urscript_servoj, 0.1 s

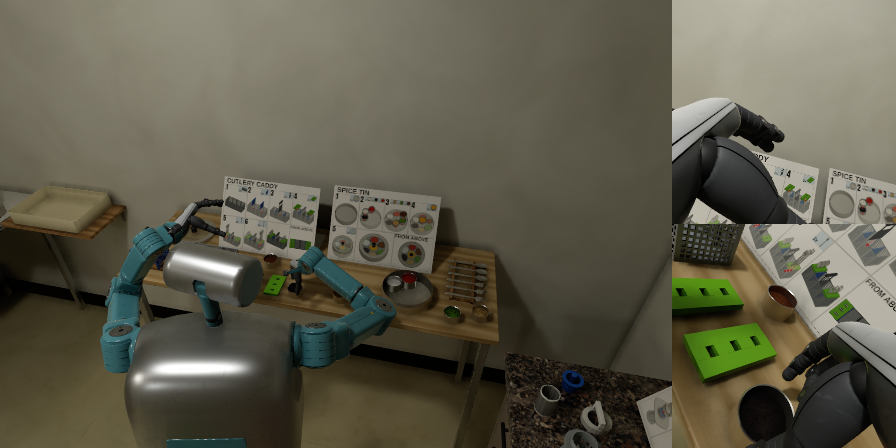R joints 65 39 -53 106 51 -73 42, 563 -137 53, -5 17 -98, 96 27 0, 47, tips 15 5 125, 15 89 125, 6 43 74. L joints 80 26 -23 136 46 -89 97, 463 54 424, 33 -86 -39, -92 -20 -34, 96, tips 15 12 123, 21 -106 124, 4 -106 125. Torso joints 249. Base. Camera -645 -302 1194, 81 1 -59, -1 -100 -2
servoj([1.1332, 0.6857, -0.9300, 1.8437, 0.8856, -1.2773, 0.7247]) # right
rq_move(131) # right
set_thumb([0.015, 0.005, 0.125]) # right
set_index([0.015, 0.089, 0.125]) # right
set_middle([0.006, 0.043, 0.074]) # right
servoj([1.3887, 0.4547, -0.4080, 2.3649, 0.8014, -1.5484, 1.6918]) # left
rq_move(0) # left
set_thumb([0.015, 0.012, 0.123]) # left
set_index([0.021, -0.106, 0.124]) # left
set_middle([0.004, -0.106, 0.125]) # left
set_torso([0.249])
set_base([0.000, 0.000, 0.0000])

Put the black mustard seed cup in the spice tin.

servoj([1.1077, 0.6825, -0.9390, 1.8407, 0.8594, -1.2537, 0.7284]) # right
rq_move(172) # right
set_thumb([0.015, 0.015, 0.125]) # right
set_index([0.015, 0.077, 0.125]) # right
